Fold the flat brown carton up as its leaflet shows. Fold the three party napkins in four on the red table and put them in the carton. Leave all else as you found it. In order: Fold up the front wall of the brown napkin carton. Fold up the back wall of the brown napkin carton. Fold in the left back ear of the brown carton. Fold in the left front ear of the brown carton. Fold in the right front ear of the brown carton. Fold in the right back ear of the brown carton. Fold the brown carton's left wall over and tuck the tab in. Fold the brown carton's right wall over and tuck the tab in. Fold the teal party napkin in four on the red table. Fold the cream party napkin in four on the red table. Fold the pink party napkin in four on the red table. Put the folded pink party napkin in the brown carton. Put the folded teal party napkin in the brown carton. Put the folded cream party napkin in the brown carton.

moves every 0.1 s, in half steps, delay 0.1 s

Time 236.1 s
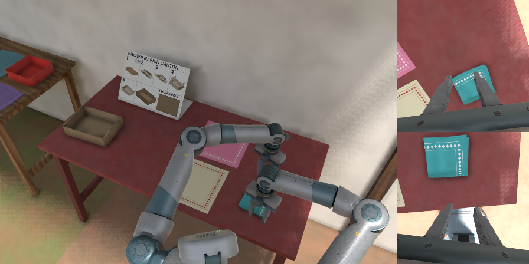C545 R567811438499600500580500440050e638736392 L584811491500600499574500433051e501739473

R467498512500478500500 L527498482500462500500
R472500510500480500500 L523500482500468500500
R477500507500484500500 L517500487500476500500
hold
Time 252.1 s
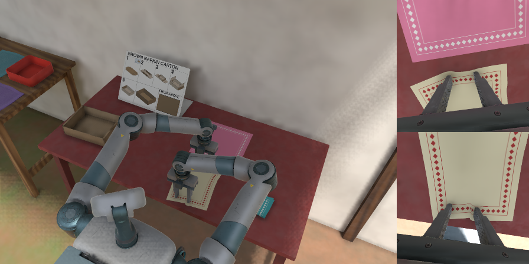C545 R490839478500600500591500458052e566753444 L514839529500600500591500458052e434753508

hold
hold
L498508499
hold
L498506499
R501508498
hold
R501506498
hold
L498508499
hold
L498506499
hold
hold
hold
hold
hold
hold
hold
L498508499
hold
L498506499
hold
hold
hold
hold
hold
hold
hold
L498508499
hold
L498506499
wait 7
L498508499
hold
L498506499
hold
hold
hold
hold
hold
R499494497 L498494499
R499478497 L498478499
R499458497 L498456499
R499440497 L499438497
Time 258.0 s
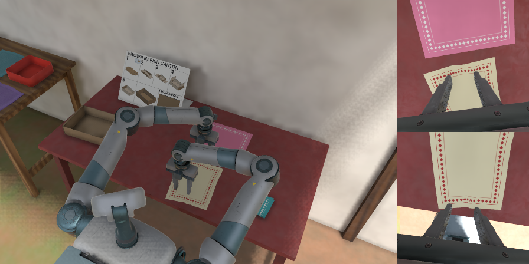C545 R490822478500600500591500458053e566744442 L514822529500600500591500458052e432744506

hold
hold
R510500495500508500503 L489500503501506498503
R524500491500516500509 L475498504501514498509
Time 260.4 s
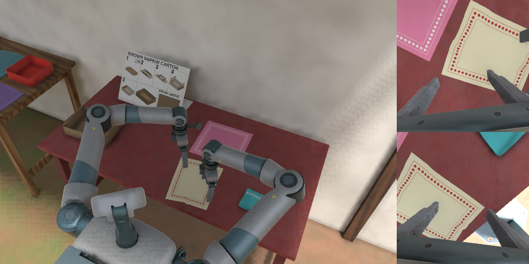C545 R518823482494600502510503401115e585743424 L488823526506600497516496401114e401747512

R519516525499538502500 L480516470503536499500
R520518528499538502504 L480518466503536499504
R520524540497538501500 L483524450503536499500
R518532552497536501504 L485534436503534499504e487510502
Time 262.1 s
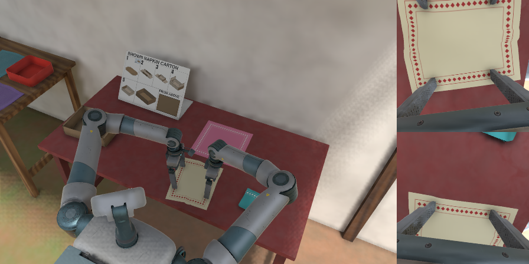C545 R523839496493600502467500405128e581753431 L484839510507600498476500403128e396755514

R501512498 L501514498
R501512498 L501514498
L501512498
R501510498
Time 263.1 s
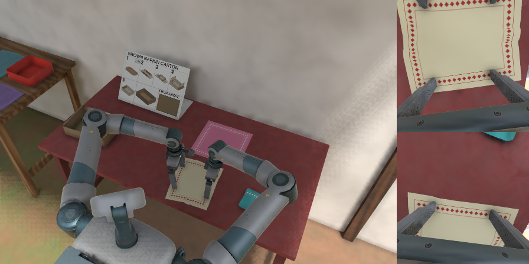C545 R523839496493600502467500406128e582753431 L483839510507600498474500403128e396755514

R507510492500504500500 L489510507500508500500
R507510492500504500500 L489510507500508500500
R507508492 L487510508500506500500
R507508492500504500500 L487510508500506500500
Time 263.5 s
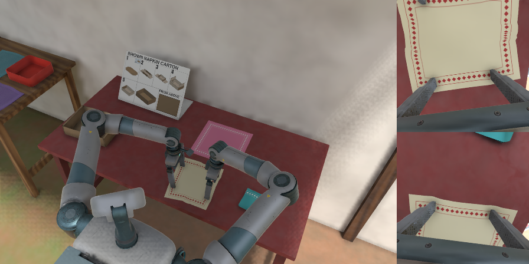C545 R524839495493600503465500407128e583753430 L482839511507600498470500405128e394756514

R507510492 L487510508500506500500
R507510492500504500500 L489510509500506500500
R509510492499504497500 L489510509502508501500
R509508492499504497500 L489510509
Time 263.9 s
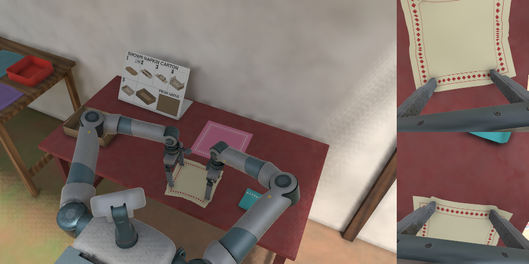C545 R525839494493600503463500407128e583753430 L481839513507600497467500406128e392756514

R509510492499504497500 L487510508501508503500
R507510492500504500500 L487510508502508501500
R509510490500504500500 L487510508500508500500
R509510490500504500500 L487512508500506500500
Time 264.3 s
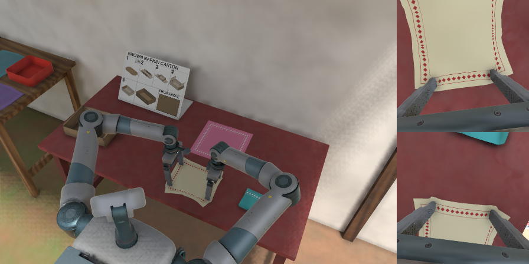C545 R526839494493600503461500408128e584753429 L479839514507600497463500407128e391757514

L487510508502506501500
R509510492499504497500 L487510508501506503500
R509510492499504497500 L487512508501508503500
L489510507
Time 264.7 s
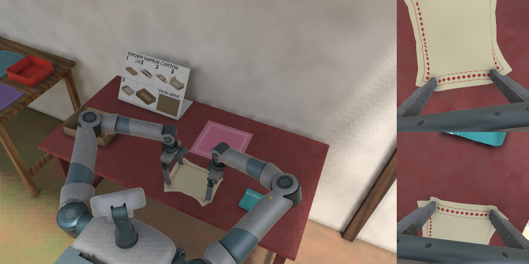C545 R526839493493600503459500409128e585753428 L478839515507600497460500408128e390757514

R507510492
R504510493500502500500 L492510504
hold
hold
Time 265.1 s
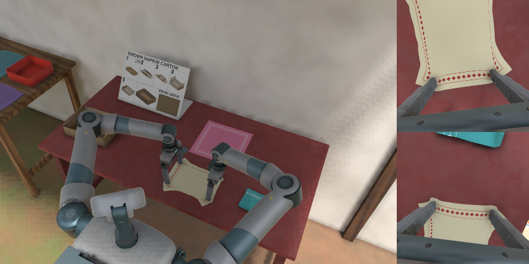C545 R527839493493600503458500409128e585753428 L478839516507600497458500409128e389757514

R504510495
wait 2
R501510496 L497510501
R499510497 L501510498
hold
R499510497
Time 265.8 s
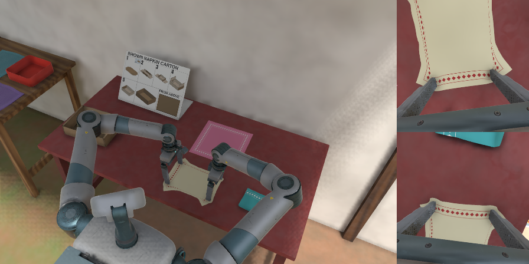C545 R527839493493600503458500409128e585753428 L478839516506600497458500409128e390757514

R499508497500500500495 L501508498500500500495
hold
hold
hold
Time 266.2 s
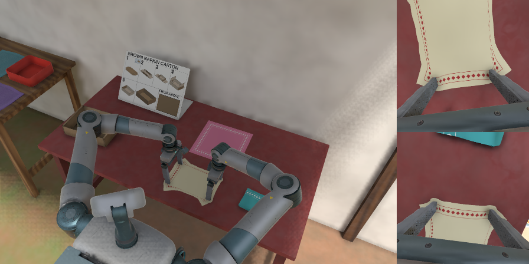C545 R526839493493600503458500409123e585753428 L478839516506600497458500409123e390757514

hold
hold
R501508498500500500496 L499510497500500500496
hold
L499508497
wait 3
R501508496500500500496 L500510500500502500496
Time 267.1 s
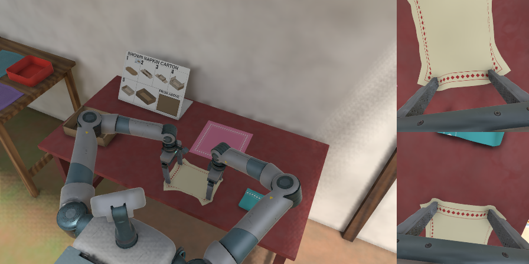C545 R526839493493600503458500409119e585753428 L478839516506600497458500409119e390757514

hold
hold
L499508497
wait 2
R501510496500500500496 L498508499500500500496
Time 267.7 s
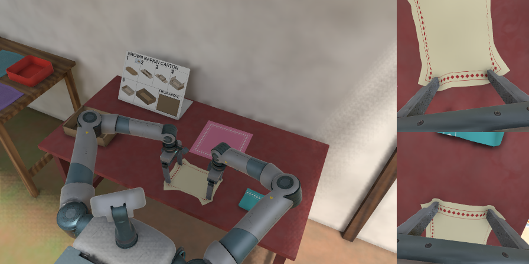C545 R526839493493600503458500409115e585753428 L478839516506600497458500409115e390757514

hold
R501508498
hold
L501510498
hold
R501508496499500497496 L499508497500500500496
hold
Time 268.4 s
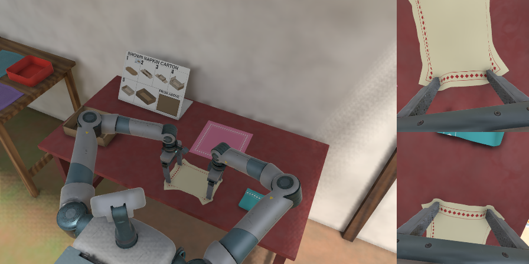C545 R526839493493600503458500409111e585753428 L478839516506600497458500409110e390757514

hold
R501508498500500500500
hold
hold
L498510499
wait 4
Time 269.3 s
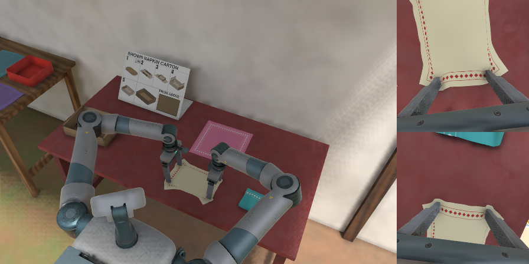C545 R526839493494600503458500409108e584753428 L478839516506600497458500409107e390757514

L498508499
L498508499500500500495
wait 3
L499510497
hold
L499508497500500500497
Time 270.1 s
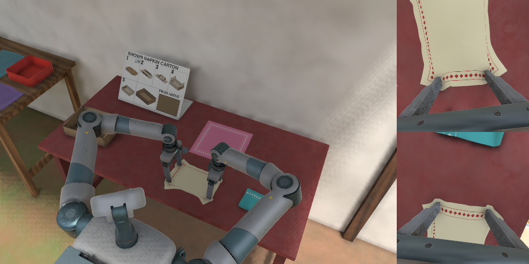C545 R526839493494600503458500409108e584753428 L478839516506600497458500409103e390757514

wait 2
L500510500
hold
L500508500
R501510498 L498508499500500500497
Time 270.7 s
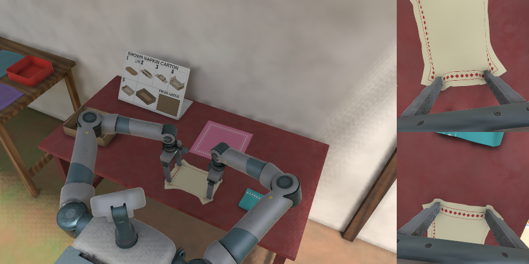C545 R526839493494600503458500409108e584753428 L478839516506600497458500409100e390757514

hold
hold
L499510497
hold
hold
L498508499500500500496
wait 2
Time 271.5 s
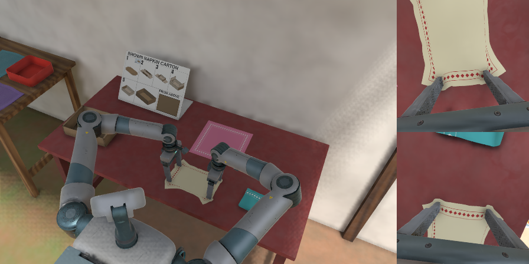C545 R526839493494600503458500409108e584753428 L478839516506600497458500409093e390757514

hold
L501510498
hold
L499508497500500500496
hold
L498508499
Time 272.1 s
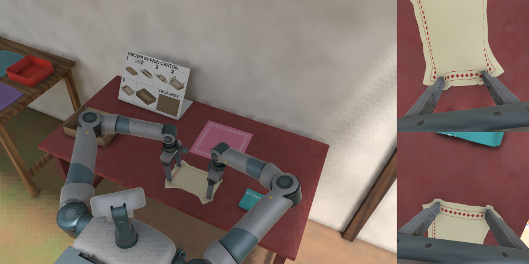C545 R526839493494600503458500409108e584753428 L478839516506600497458500409089e390757514

hold
L498510499
hold
L498508499500500500497
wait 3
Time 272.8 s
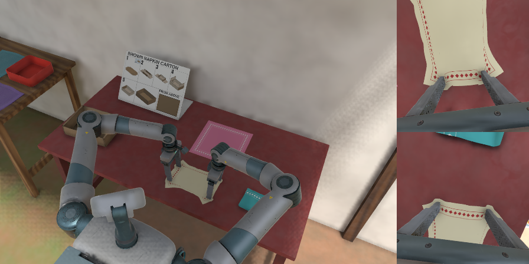C545 R526839493494600503458500409108e584753428 L478839516506600497458500409086e390757514

L498510499
hold
L498510499500500500496
L498508499
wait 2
L499510497
hold
L499508497500500500497
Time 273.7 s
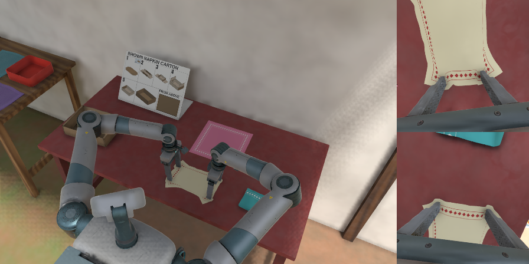C545 R526839493494600503458500409108e584753428 L478839516507600497458500409083e390758514

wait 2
L500510500
hold
L500508500
hold
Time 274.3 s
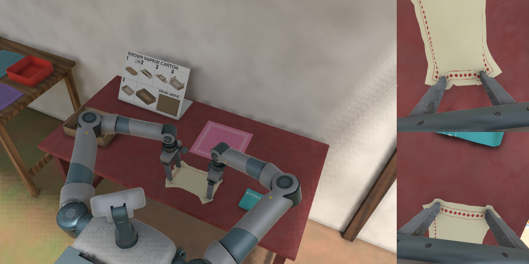C545 R526839493494600503458500409108e584753428 L478839515506600497458500409080e390758514

hold
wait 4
R501508498500500500495 L498508499500500500495
hold
hold
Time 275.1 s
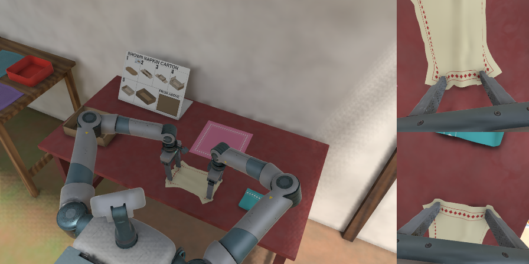C545 R526839493494600503458500409104e584753428 L478839516506600497458500409076e390758514

L499510497
hold
L499508497
R499508496500500500497 L498508499500500500497
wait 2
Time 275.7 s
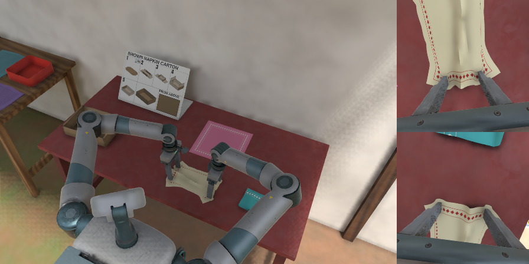C545 R526839493494600503458500409100e584753428 L478839516507600497458500409072e390758514

hold
R501510498 L499510497
hold
R501508498500500500496 L499508497500500500497
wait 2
L500510500
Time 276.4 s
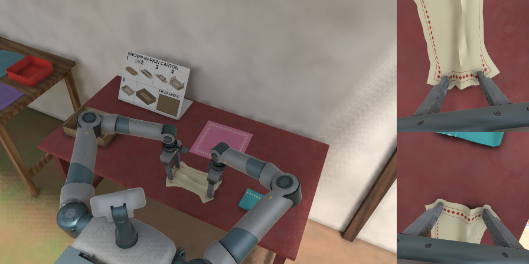C545 R526839493494600503458500409096e584753428 L478839516507600497458500409069e390758514

hold
L498508499
R501510498500500500496 L498508499500500500497
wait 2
R499508496
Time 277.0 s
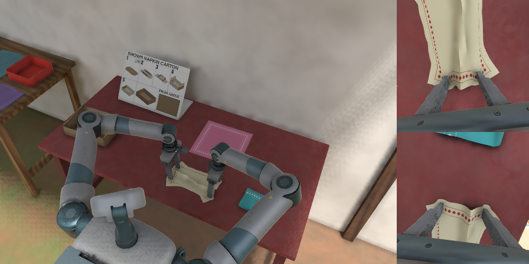C545 R526839493494600503458500409092e584753428 L478839516507600497458500409066e390758514

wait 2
R501508498500500500496 L499510497500500500496
hold
L499508497
hold
R501510498
hold
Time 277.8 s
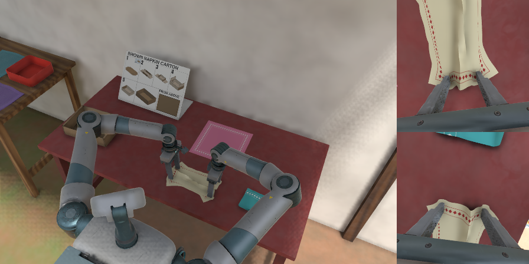C545 R526839493494600503458500409088e584753428 L478839516507600497458500409062e390758514

R501508498500500500496 L500508500500500500497
hold
L500510500
hold
L499508497
hold
R501510498500500500496 L498508499500502500497
hold
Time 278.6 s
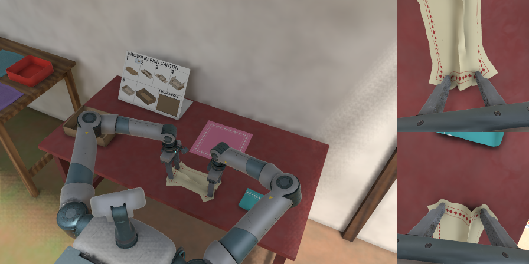C545 R526839493494600503458500409084e584753428 L478839516507600497459500409059e390758514

R501508496
hold
hold
hold
R501508498500500500496 L499508497500500500496
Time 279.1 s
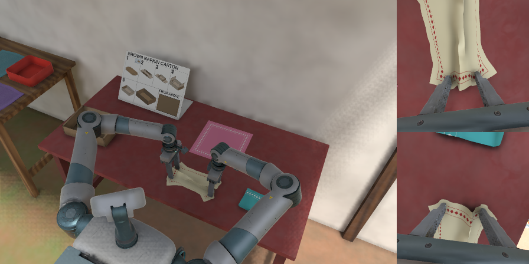C545 R526839493494600503458500409080e584753428 L478839516507600497458500409056e390758514

hold
hold
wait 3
R499510497500500500496 L500508500500500500497
hold
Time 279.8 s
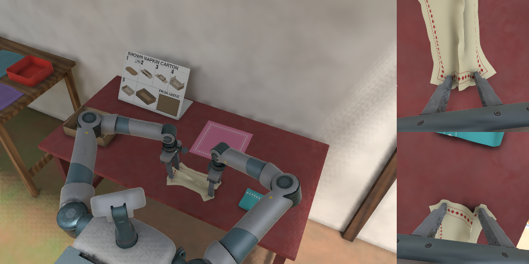C545 R526839493494600503458500409076e584753428 L478839516507600497458500409053e390758514

R501508496
hold
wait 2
R501508498500500500497 L499508497500500500497
hold
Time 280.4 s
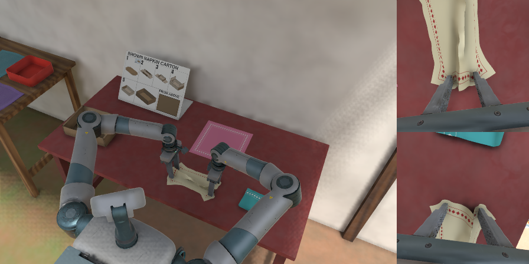C545 R526839493494600503458500409072e584753428 L478839516507600497458500409048e390758514

hold
hold
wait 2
R499510497500500500495 L499508497500500500496
hold
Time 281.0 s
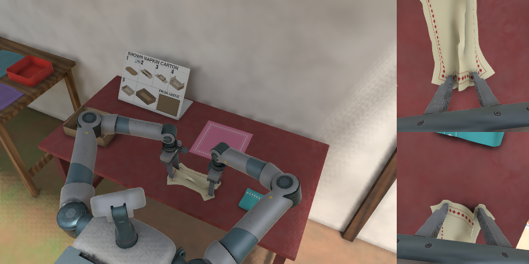C545 R526839493494600503458500409065e584753428 L478839516507600497458500409043e390758514

R501508496
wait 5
R501508498500500500494 L498510499500500500496
hold
L498508499
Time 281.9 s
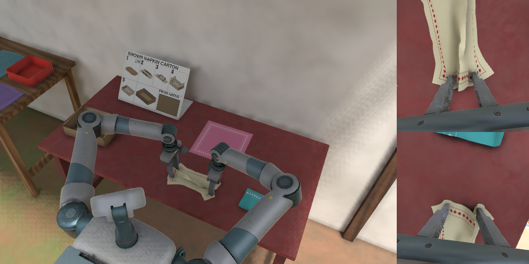C545 R527839493494600503458500409059e585753428 L478839515507600497458500409039e390758514

R499510497
R501510498500500500496 L500508500500500500497
R501508498 L500508500500500500497
R501508498500500500495 L501510498500500500496
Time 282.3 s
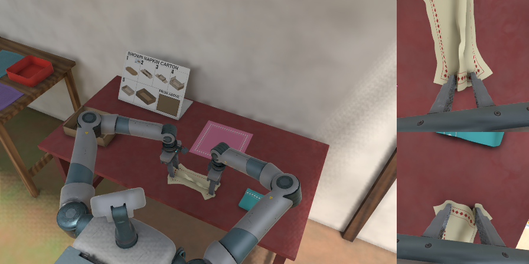C545 R526839493494600503458500409055e584753428 L478839516507600497458500409036e390758514

hold
R501508498500502500495 L499508497500500500497
hold
R499508497500500500495 L498508499500500500497
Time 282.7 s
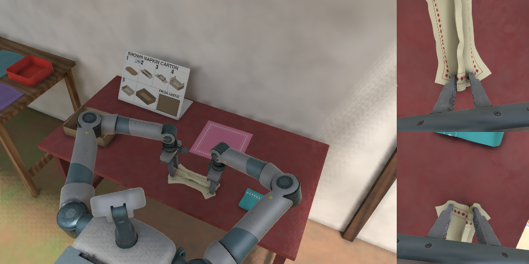C545 R527839493494600503458500409045e584753428 L478839516507600497458500409030e390758514

hold
R499508496500500500495 L498508499500500500497
hold
R501508498500500500496 L499510497500500500496
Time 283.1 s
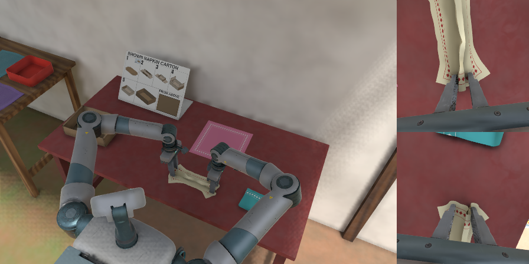C545 R526839493494600503458500409036e584753428 L478839516507600497458500409024e390758514

L499508497
R501508498500500500494 L499508497500500500497
hold
hold
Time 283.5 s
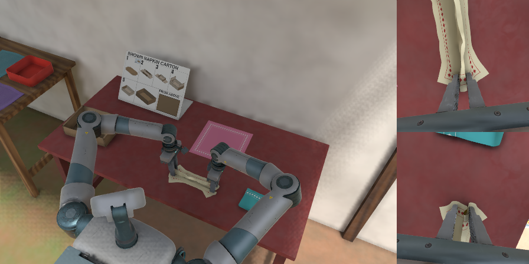C545 R526839493494600503458500409026e584753428 L478839516507600497458500409018e390758514

hold
R501510498500500500496 L498510499500500500497
hold
R501508498500500500495 L500508500500500500497
hold
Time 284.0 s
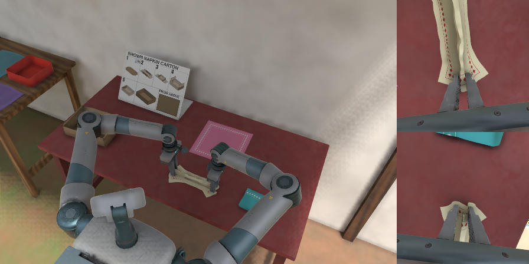C545 R526839493494600503458500409018e584753428 L478839516507600497458500409012e390758514

R501508498499500502495 L500510500500500500497
hold
R501510498500500500496 L499508497500500500497
R501508498500500500500
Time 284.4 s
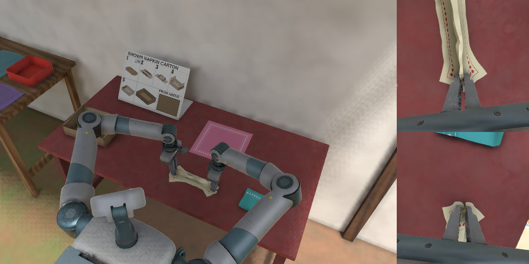C545 R526839493494600503458500409008e585753428 L478839516507600497458500409002e390758514

R501508498500500500497 L499508497500500500504
hold
L499508497500500500495
hold
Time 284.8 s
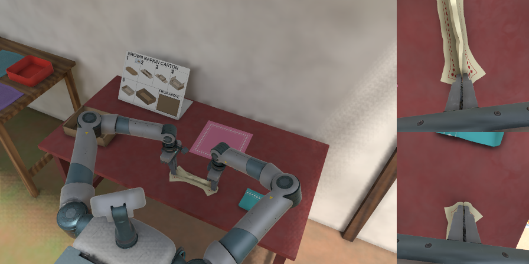C545 R526839493494600503458500409002e585753428 L478839516507600497458500409003e390758514

L499510497
hold
L499508497
hold
hold
hold
hold
L499510497
hold
L499508497
hold
hold
hold
L499510497
hold
L499508497
hold
hold
hold
L499510497
hold
L499508497
hold
hold
hold
L499510497
hold
L499508497
hold
hold
hold
L499510497
hold
L499508497
hold
hold
hold
L499510497
hold
L499508497
hold
hold
hold
L499510497
hold
L499508497
hold
hold
hold
hold
L499510497
hold
L499508497
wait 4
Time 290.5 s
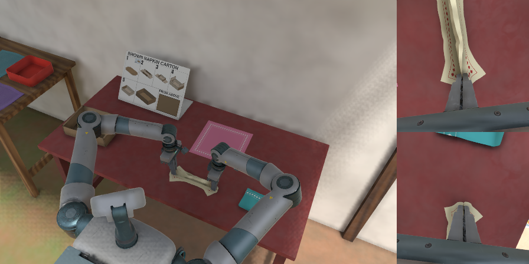C545 R526839493494600503458500409002e585753428 L478839516507600497458500409002e390758514

R499504496 L499504497
R499500496 L499500497
R501492496 L499492497
R501486496 L499486497
R499480497 L499480497
R499478497 L499478497
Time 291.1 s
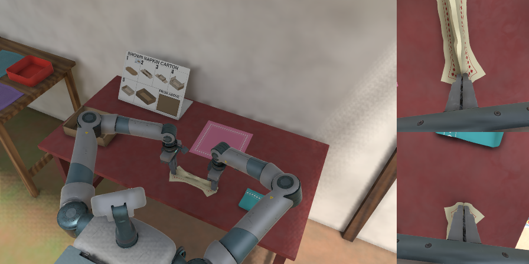C545 R527837493494600503458500409002e585752428 L478838516507600497458500409002e389757514

R499478497 L499478497
R501478498 L499478497
R501478498 L501478498
R501478498 L501478498
